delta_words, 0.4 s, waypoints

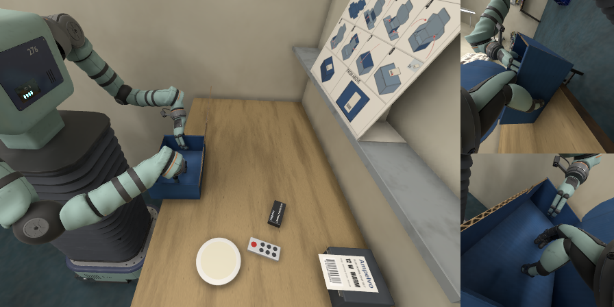R -164 590 498, 1 100 0, 8 0 100, 49, tips 13 9 104, 18 71 105, 3 70 105. L -168 581 665, 33 94 -9, -2 10 99, 6, tips 9 -37 103, 17 -54 104, 4 -56 104. Base. Camera 1405, 2 68 73, 100 -3 0

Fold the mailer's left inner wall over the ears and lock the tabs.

R down 10 near 2 tipnear 2 tipleft 1 open 2t499500500i499497500m502507502 L right 1 down 13 away 1 tipaway 1 open 5t500503500i500497500m500497500 B500500500
